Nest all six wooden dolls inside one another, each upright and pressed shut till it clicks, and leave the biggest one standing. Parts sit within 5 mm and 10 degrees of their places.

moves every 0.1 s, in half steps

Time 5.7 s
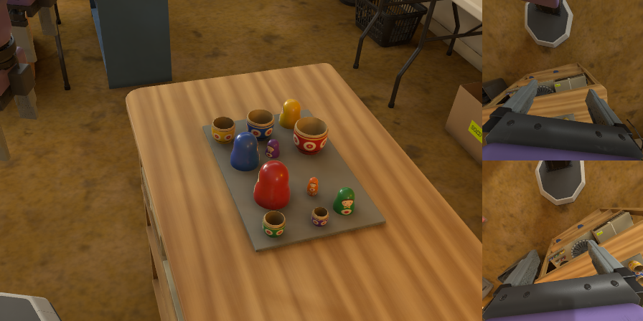C541 R420629415500600500511500599094e376562344 L411627480500600500511500599094e381588557

hold
B501500496
B505500487
B510500474
B515499460
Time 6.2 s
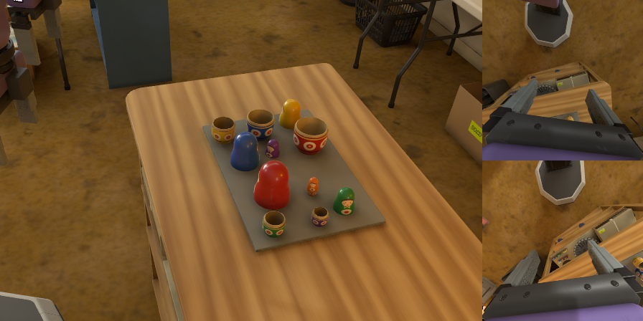C541 R421629410500600500516500599094e374562342 L416627476500600500516500599094e387588555

R504502495 B519499448
L504500495 B523499439
B526498433
R499500497 B528498426
B528498424
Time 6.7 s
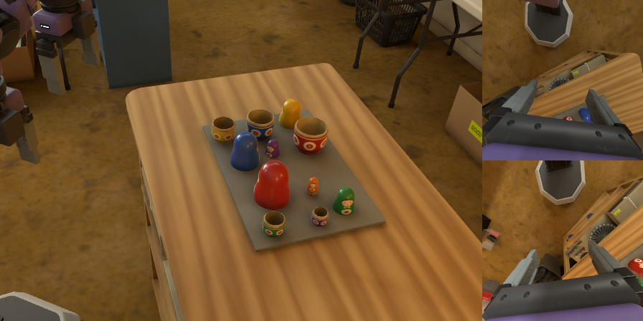C541 R425629386500600500540500592094e364562332 L436627452500600500540500592094e425588536

L499500497 B529498423
B528498424
B527498429
B524498435
B521499444
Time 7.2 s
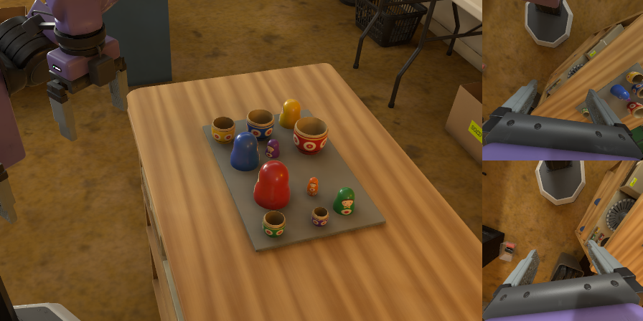C541 R422629360500600500562500578094e349562324 L450627420500600500562500578094e462588504

B517499455
R498498504 B513499466
B508499478
hold
R500498504 L499500506
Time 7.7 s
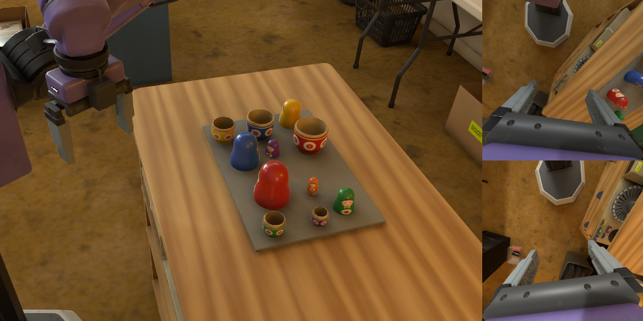C541 R420629352500600500569500572094e342562322 L453627409500600500569500572094e475588489

hold
hold
L501500498
hold
hold
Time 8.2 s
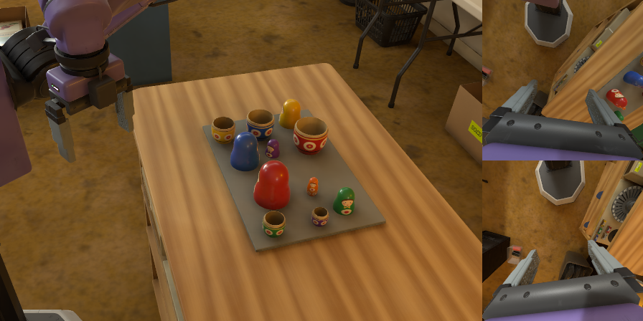C541 R420629352500600500569500573094e343562323 L453627410500600500569500573094e474588490

hold
L503500503500500500460 B500500500
L518504508500498500460e506520507
L537510514500496500460e513542515
L567522527500494500473e517572525
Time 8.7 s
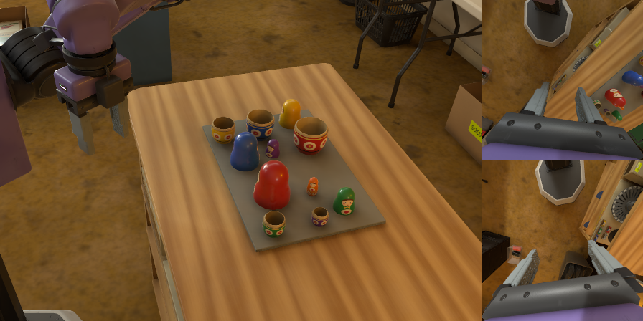C541 R420629352500600500569500573094e342562323 L456628411500600500568500573037e475591491

L592534539500492500500e512588538
L610544547500490500500
L618548550500490500500
L620552551501488498500
L619552548501488498500
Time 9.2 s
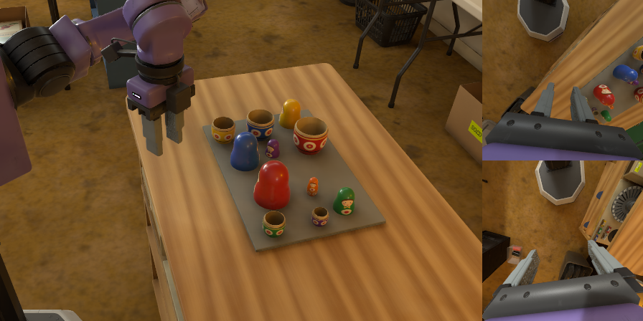C541 R420629352500600500569500573094e343562322 L479637421499600499563501578034e476609499

L619552548501488498500
L620554551501490498500
L621554552501490498500
L620554551501490498500
L620554551501488498500
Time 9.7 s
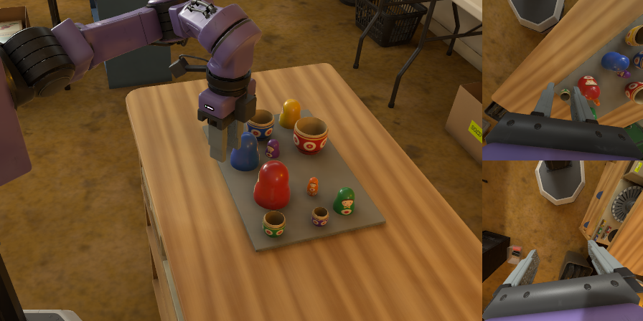C541 R420629352500600500569500573094e343562323 L503648431499600499556501583034e472620504

L618556550502488496500
L618556550501488498500
L619556548501490498500
L620558549501490498500
L619560548502490496500
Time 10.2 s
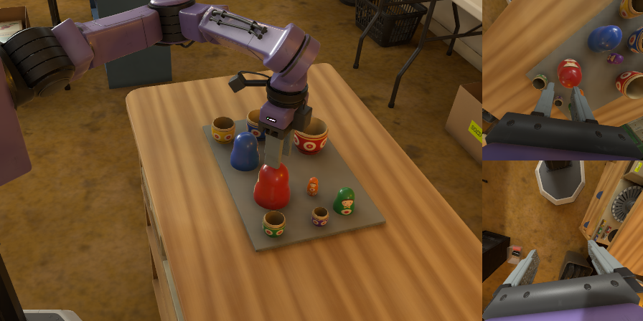C541 R420629352500600500569500573094e343562323 L528660441498600500550501587034e473620503

L610560547502490496500
L600556542500490496500
L576546531
L552534521500494496500
L528520510
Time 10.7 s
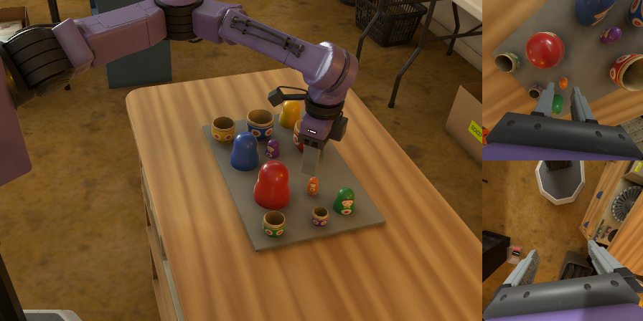C541 R420629352500600500569500573094e343562323 L544670449499600500544500590034e477615499

hold
hold
hold
hold
L501514498
L502528496
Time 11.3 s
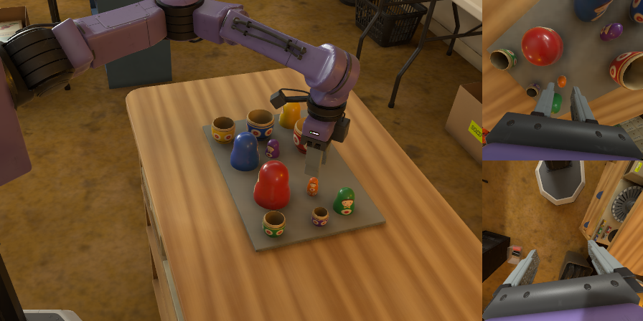C541 R420629352500600500569500573094e343562323 L545671449500600500544500590034e477615498

L500540496
L500544496
L501538498
L500530500
L500518500
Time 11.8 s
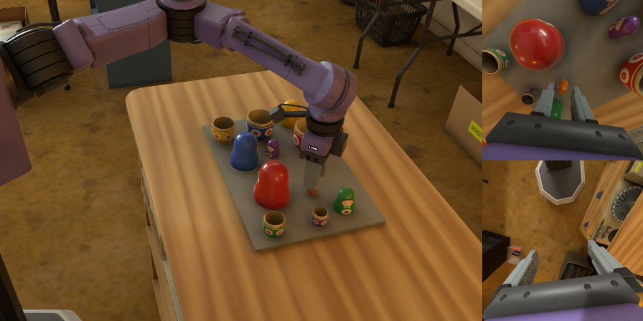C541 R420629352500600500569500573094e343562323 L546679448500600500544500590034e478615497

L498512499
hold
hold
hold
L500500500499500502466
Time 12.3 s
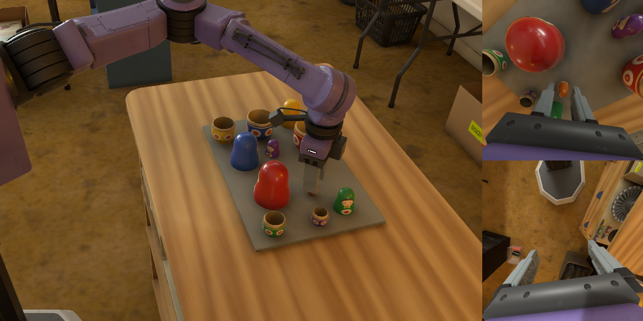C541 R420629352500600500569500573094e343562323 L545680448500600500544500590034e478615497

hold
hold
hold
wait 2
L501482498
L500464489
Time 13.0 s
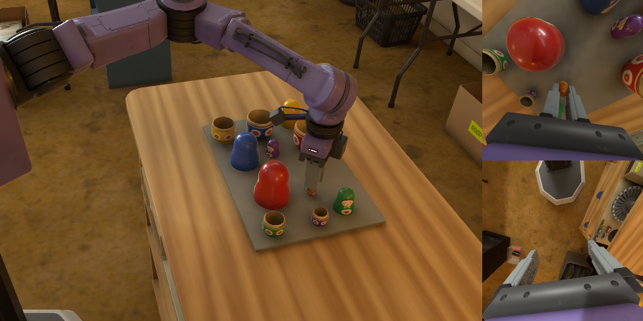C541 R420629352500600500569500573094e343562323 L545679448500600500544500590017e478615497

L503444464
L504438436
L505450410
L506470402
L503492418
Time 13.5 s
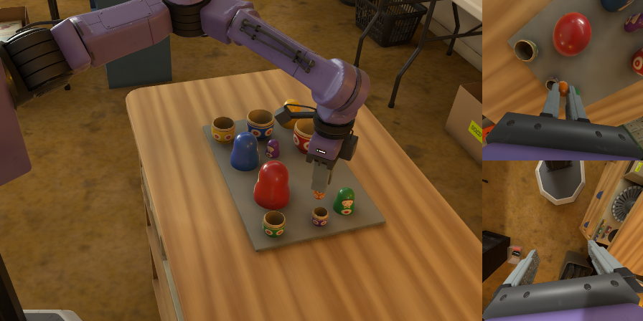C541 R420629352500600500569500573094e343562323 L546670433499600500544500590017e482607489

L503504444
L501508472
hold
hold
hold
hold
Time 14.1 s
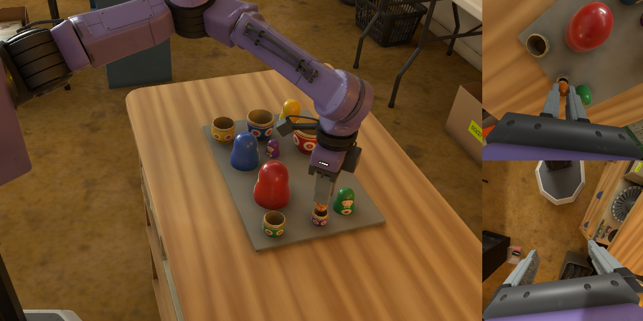C541 R420629352500600500569500573094e343562323 L547671428500600500544500590017e484605483

L500514500
L502528501
L502540501
L502542501
L500536500
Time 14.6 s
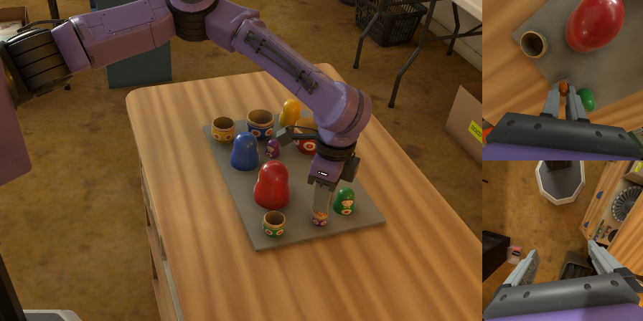C541 R420629352500600500569500573094e343562323 L547677428499600500544500590017e485606482

L500526500
hold
hold
hold
hold
L499500502500500500524
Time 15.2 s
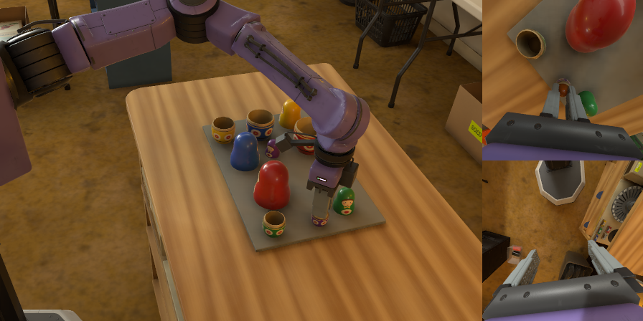C541 R420629352500600500569500573094e343562323 L547679428500600500544500590017e485607482

hold
hold
hold
L498488499
L497468503e495500511
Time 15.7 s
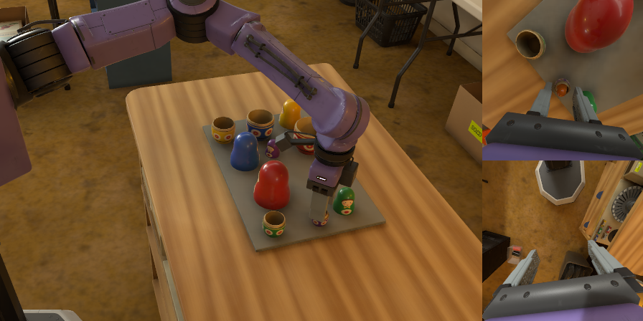C541 R420629352500600500569500573094e343562323 L547679429500600500544500590041e485607482

L492440518e488500527
L484416541e475504550
L472412573e466520572
L460430600
L451458620
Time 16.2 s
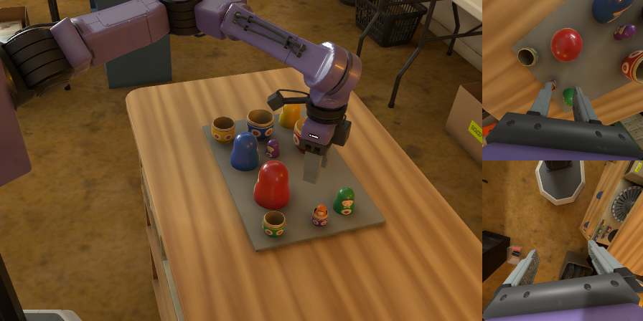C541 R420629352500600500569500573094e343562323 L542663441500600499544500590041e479610494

L449484630
L447504634
L447516634
L448526632
L451536625e420582541
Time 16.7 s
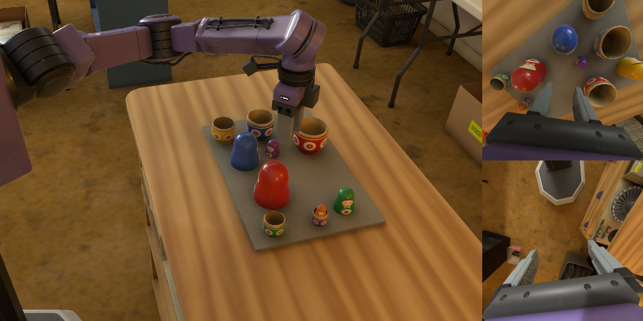C541 R420629352500600500569500573094e343562323 L531665468500600499544501590041e465635509

L458540604e430554535
L470540572
L484532541
hold
hold
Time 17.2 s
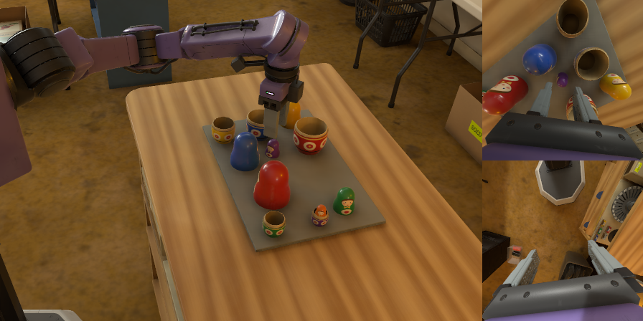C541 R420629352500600500569500573094e343562323 L527671480500600499544501590041e455643513

hold
hold
hold
L499514497
L498530495
L498548495
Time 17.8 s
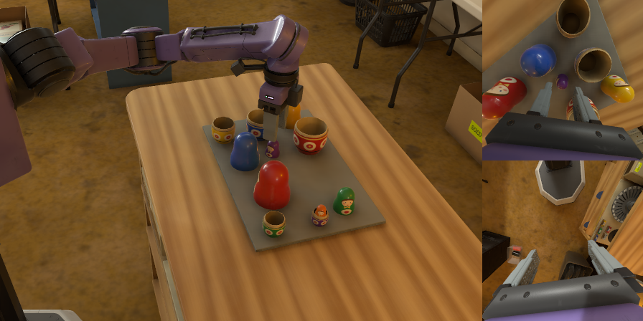C541 R420629352500600500569500573094e343562323 L527674479499600500544500590041e455644513

L499554497
L500548500
L500536500
L500522500e494520493
L500514500
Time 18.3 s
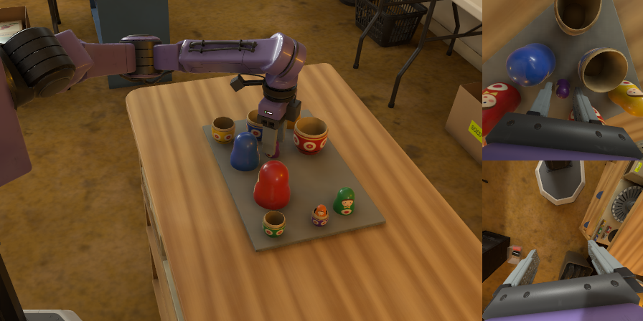C541 R420629352500600500569500573094e343562323 L527682479499600500544500590041e453649512

hold
hold
hold
L498500499501500498460
hold
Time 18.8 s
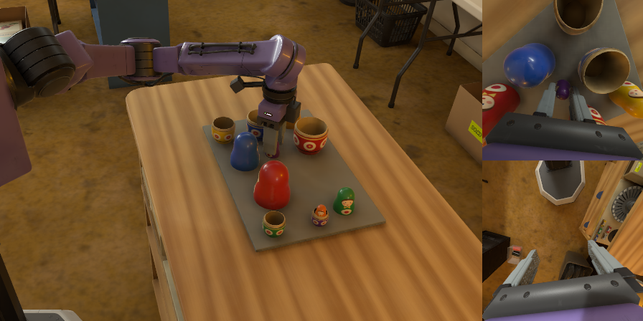C541 R420629352500600500569500573094e343562323 L527683479500600500544500590025e453650512

hold
hold
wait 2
L502482495
L506462485
L516440459
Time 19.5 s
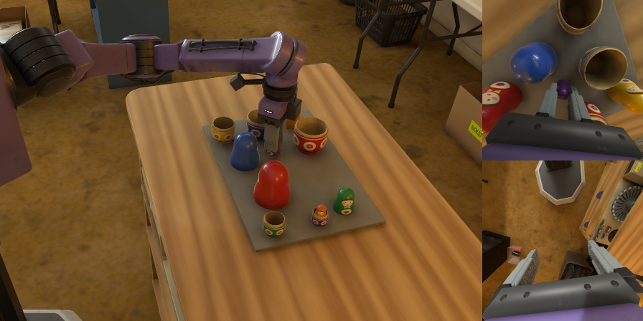C541 R420629352500600500569500573094e343562323 L527679478500600500544500590024e453648512

L526430433
L536436404
L543446388
L549458380
L550468378498500499500
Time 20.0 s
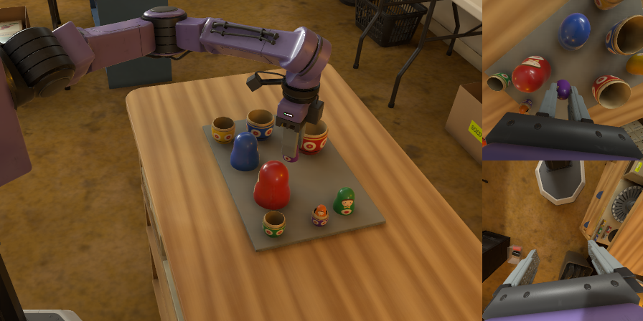C541 R420629352500600500569500573094e343562323 L535668457499600501544499590024e468630508

L551476376
L549482375
L547494379
L543504388
L532516418
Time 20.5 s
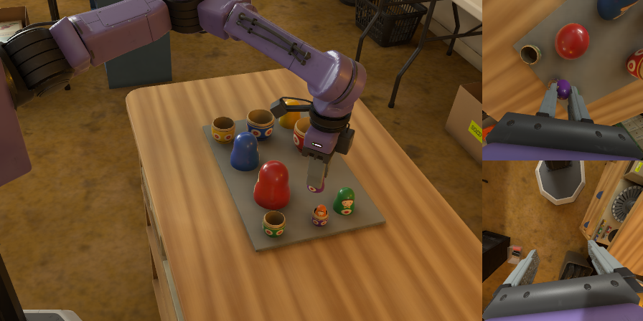C541 R420629352500600500569500573094e343562323 L545666433499600501544499590024e481606490

L521522448
L511518476
hold
hold
hold
L500500500
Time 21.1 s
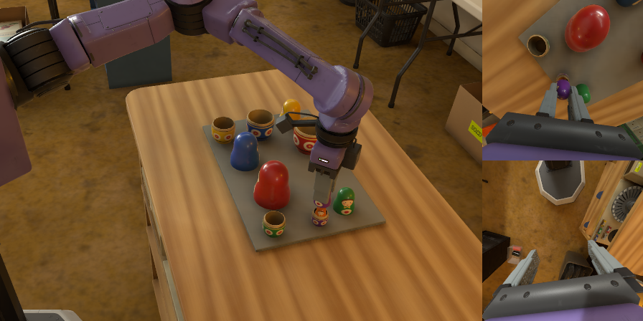C541 R420629352500600500569500573094e343562323 L547669428500600500544500590024e484603483

hold
L500508500
L500524500
L500536500
L500538500
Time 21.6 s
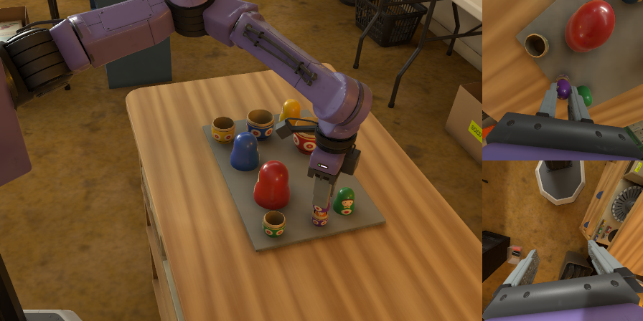C541 R420629352500600500569500573094e343562323 L547673428500600500544500590024e484604483

L500534500
L499526502
L499520502
L499516502
L500514500
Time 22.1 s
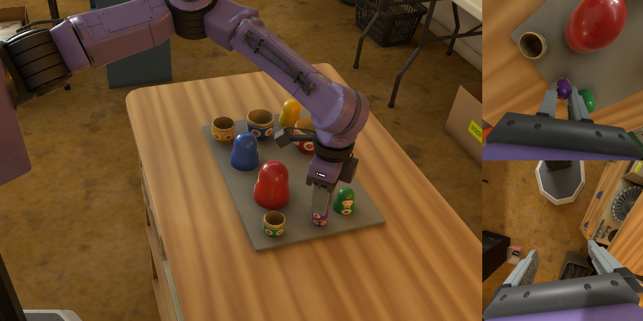C541 R420629352500600500569500573094e343562323 L547677428501600500544500590024e484605482

hold
hold
hold
L496484500
L488458497
L461430489
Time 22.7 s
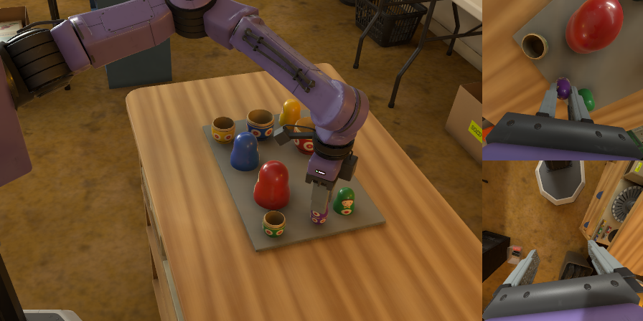C541 R421629352500600500569500573094e343562323 L546674428500600500544500590024e484605483

L428420479
L399436471
L389464468e478512545
L407490474e486518531
L436504481
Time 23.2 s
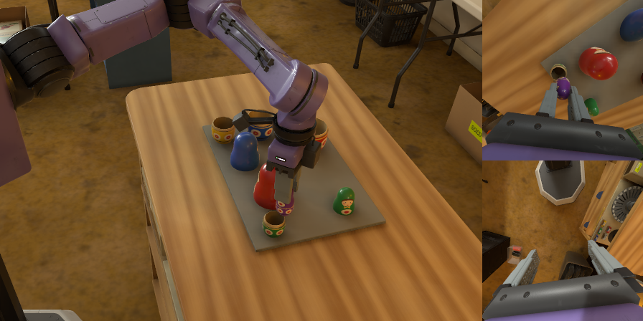C541 R420629352500600500569500573094e343562323 L527664423501600500544500590024e480605492

L465506489
hold
hold
hold
hold
L500518500
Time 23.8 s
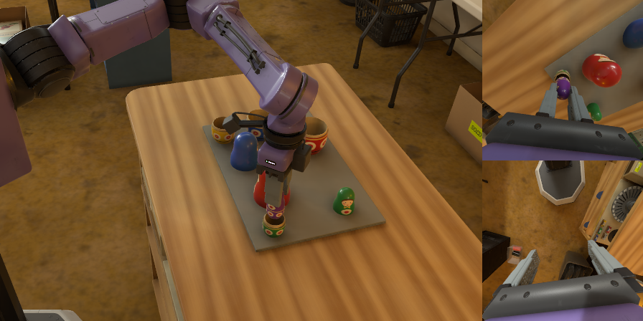C541 R420629352500600500569500573094e342562323 L524665422500600500544500590024e479606493

L500534500
L500550500
L500552500
L500544500
L500532500
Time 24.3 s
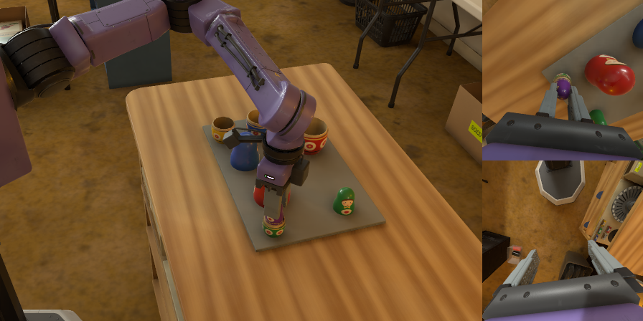C541 R420629352500600500569500573094e342562323 L524674422500600500544500590024e480607492

hold
L500508500
hold
hold
L500500500500500500525
hold
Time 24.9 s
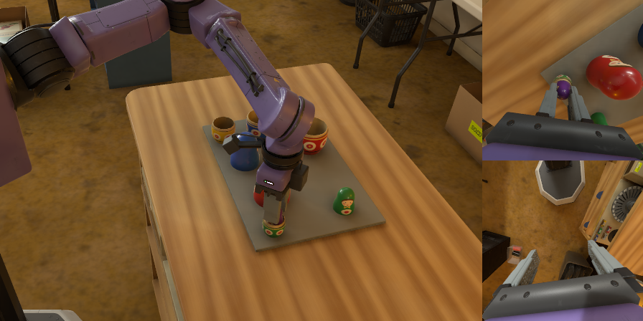C541 R420629352500600500569500573094e342562323 L524676422500600500544500590033e480607492

hold
hold
L500496500
L502482501
L507464503
L527444512
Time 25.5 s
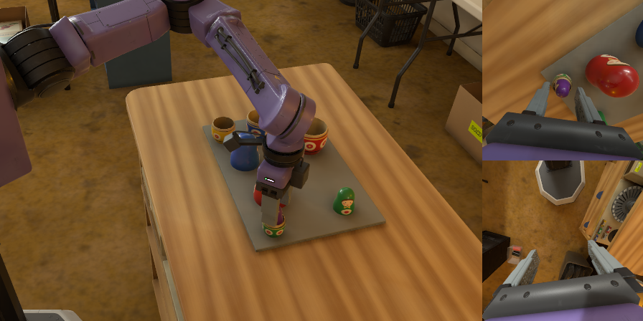C541 R420629352500600500569500573094e342562323 L525674422500600500544500590049e480607492

L552436525
L580452538
L600480546e515490472
L611508551
L614524555
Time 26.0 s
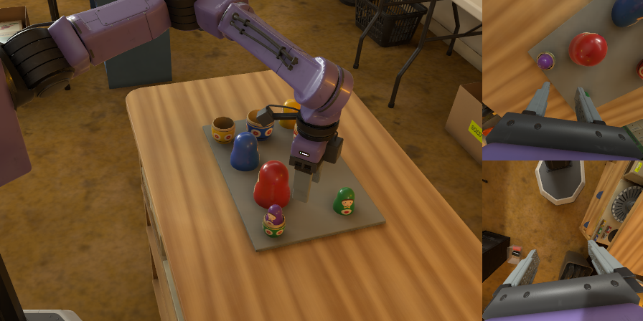C541 R420629352500600500569500573094e342562323 L540666429500600500544500590049e481604488

L608530552
L596528545
L574522535
L550516525
L529510513
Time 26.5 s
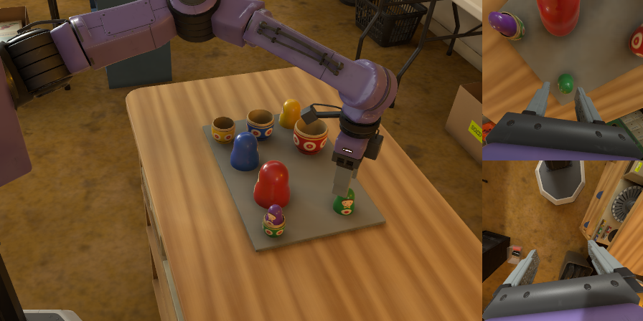C541 R420629352500600500569500573094e342562323 L558671438499600500544500590049e486604478

hold
hold
hold
hold
L499520502
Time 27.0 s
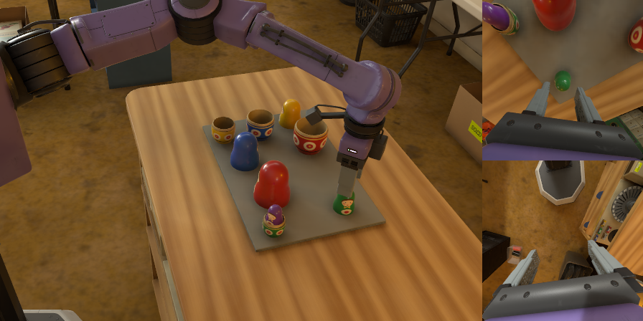C541 R420629352500600500569500573094e343562323 L560672439500600500544500590049e486604477

L499538502
L499550502
L499546502
L500534500
L498522499
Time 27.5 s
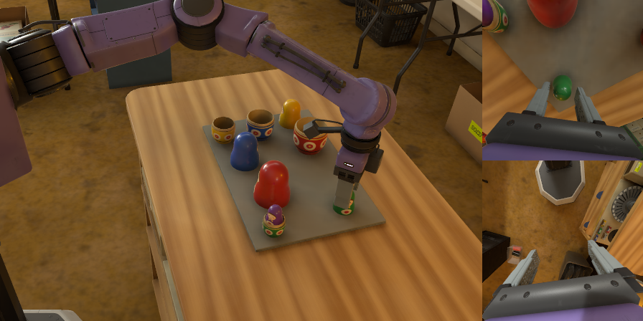C541 R420629352500600500569500573094e343562323 L560680439500600500544500590049e487607476

hold
hold
L499502502
L499502502500500500460
L500500500500500500460
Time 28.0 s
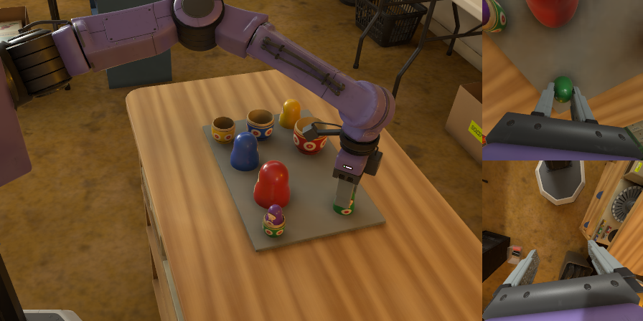C541 R420629352500600500569500573094e343562323 L560681439500600500544500590033e487607476

L500500500500500500467
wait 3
L495484498
L485466494e491494520
L462444481
L437434470
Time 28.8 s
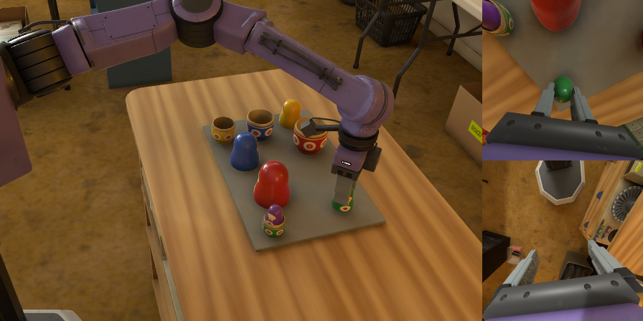C541 R420629352500600500569500573094e343562323 L558677438500600500544500590033e486606479

L415432460
L400438454
L393446450
L389452449e480504539
L393462450
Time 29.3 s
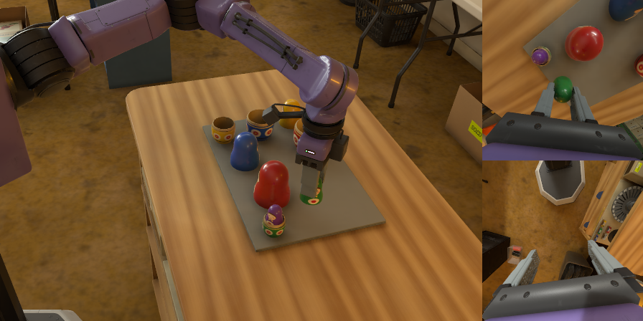C541 R420629352500600500569500573094e343562323 L539665429501600500544500590033e481604490

L404472455
L427488468
L451502478
L473506488
hold
